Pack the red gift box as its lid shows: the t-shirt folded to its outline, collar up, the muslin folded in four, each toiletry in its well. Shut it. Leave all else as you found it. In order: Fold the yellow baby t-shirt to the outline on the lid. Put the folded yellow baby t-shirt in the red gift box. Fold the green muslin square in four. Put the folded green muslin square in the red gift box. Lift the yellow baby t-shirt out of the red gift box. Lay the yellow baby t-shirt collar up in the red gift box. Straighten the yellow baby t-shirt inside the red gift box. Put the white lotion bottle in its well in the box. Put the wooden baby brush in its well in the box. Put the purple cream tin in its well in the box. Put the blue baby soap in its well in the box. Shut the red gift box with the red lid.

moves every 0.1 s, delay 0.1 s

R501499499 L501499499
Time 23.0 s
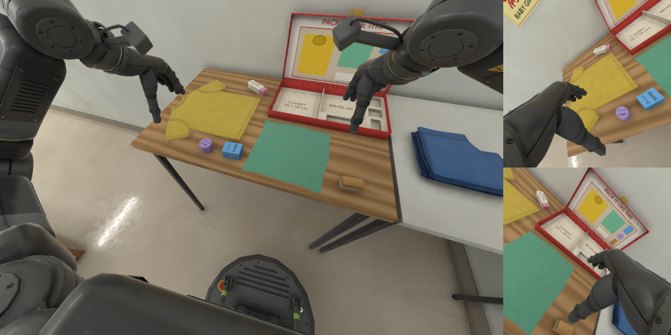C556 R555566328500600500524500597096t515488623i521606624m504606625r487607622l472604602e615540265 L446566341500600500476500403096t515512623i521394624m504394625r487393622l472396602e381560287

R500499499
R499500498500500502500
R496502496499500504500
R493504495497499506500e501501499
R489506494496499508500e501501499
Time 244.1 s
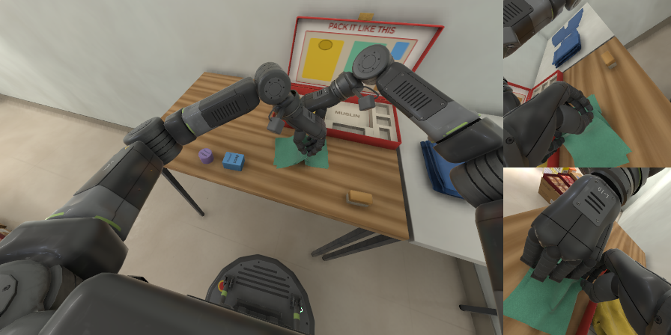C556 R540599349497600500401497517000t517546621i521559625m504556625r487553621l472555609e598562279 L536599326503600500401503517000t517454621i521439625m504442624r488445622l473443609e439575315

R499480499500500499500 L500480499500500501500
R499480499i499483493e498486503 L500480499
R499480499t502521489i499482493m500493497r500499500l500499500 L500480499500500501500
R500480499500500499500 L500480499
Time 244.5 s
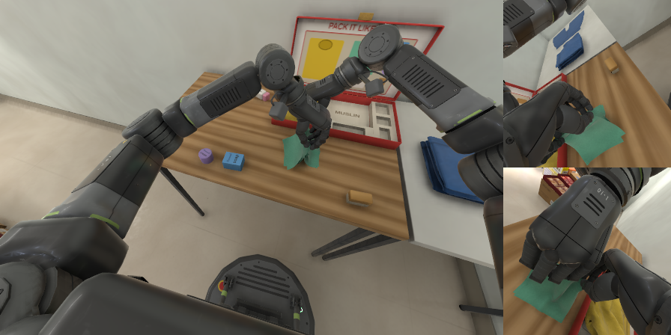C557 R540591349498600500401498517000t517546621i521559626m504555624r487553621l472555609e598557280 L536591326502600499401502517000t517454621i521439625m504442624r488445622l473443609e441571317

R499481499 L499481499
R499482499t501522489r500499500l500499500 L499482499
R499482499500500499500m501494497 L499482500500500501500
R499483499 L500483500
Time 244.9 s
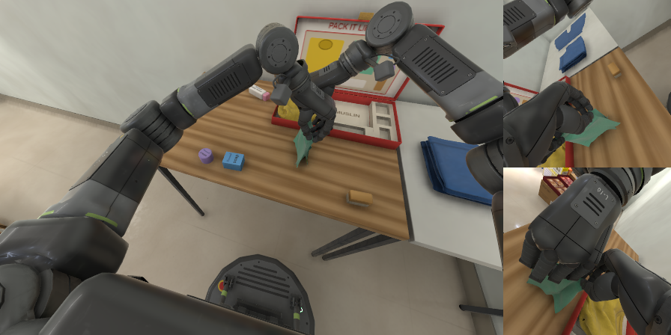C557 R540583349499600500401499517000t518546622i522559626m503554624r487552621l472554609e597553280 L536583326501600499401501517000t517454621i521439625m504442624r488445622l473443609e443566318

R499484499i498481492m501493497 L500484499
R500485499r500499500 L500485498
R500487499499500499500 L500487499500500501500
R500492499l500499500 L500492499
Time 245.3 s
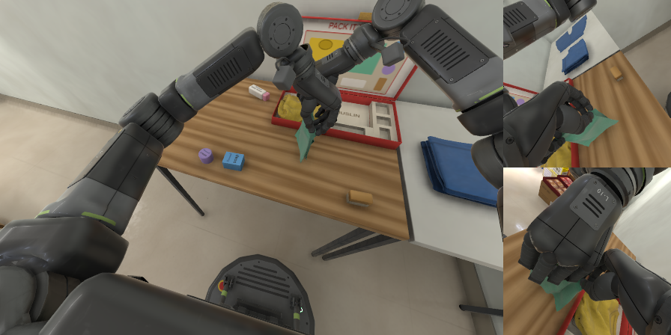C557 R540577349500600500401500517000t518547622i523560626m504553624r487551622l472553609e596549281 L536577326500600499401500517000t517454621i521439625m504442624r488445622l473443609e444562318

hold
hold
hold
hold
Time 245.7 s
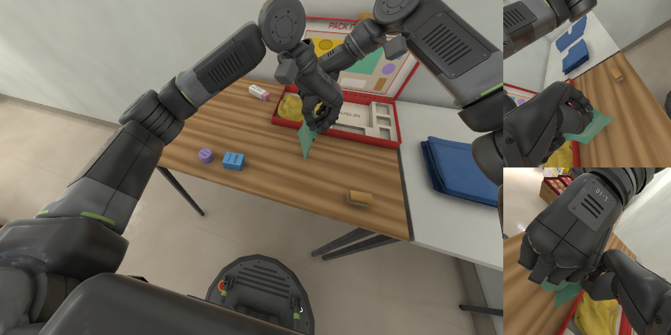C557 R540576349501600499401501517000t518547622i523559626m504552624r487550621l472552609e595548281 L536576326499600499401500517000t517454621i521439625m504442624r488445622l473443609e445561318

hold
hold
hold
hold
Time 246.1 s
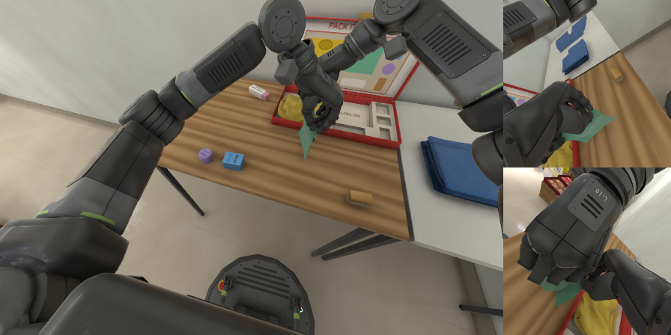C557 R540576349501600499401501517000t518547622i523559626m504552624r487550621l472552609e595548281 L536576326499600499401500517000t517454621i521439625m504442624r488445622l473443609e445561318

hold
hold
hold
hold
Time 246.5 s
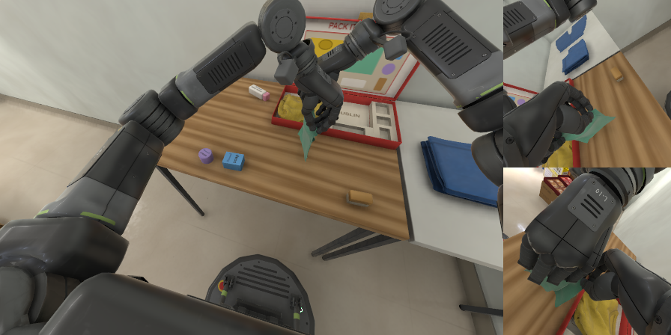C557 R540576349501600499401501517000t518547622i523559626m504552624r487550621l472552609e595548281 L536576326499600499401500517000t517454621i521439625m504442624r488445622l473443609e445561318

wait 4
R501497499502501500500 L501497500503501499500e499496500
R504495499504501500500 L502496500505502498500
R506494500505502499500 L503494500507502498500
R506495500505503499500 L504494500507502498500
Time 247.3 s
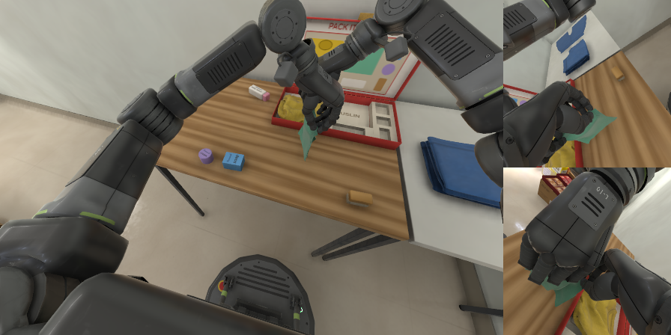C556 R541575349501600502402500518000t518547622i523559626m504552624r487550621l472552609e596548280 L537575326501600503402500518000t517454621i521439625m504442624r488445622l473443609e445560319

R506494500506503499500 L504493500508503498500
R507493500506503499500 L504494501509503498500
R507492500506503498500 L505494501509503498500
R507493500507503498500 L505494501509503497500
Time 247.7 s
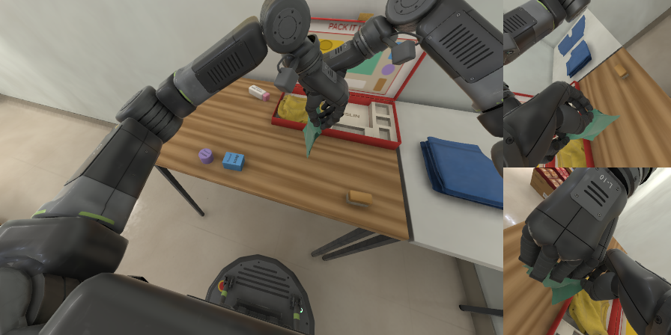C556 R544574350502600509402500522000t518547622i523559626m504552624r487550621l472552609e600548278 L539573327504599514402501522000t517454621i521439625m504442625r488445622l473443609e445559319

R507494500507503499500 L505493500509504497500
R508493501507503499500e509496494 L504493500509504498500
R507493501506503499500 L504493500509503498500
R507493500506503498500 L504494501509503498500
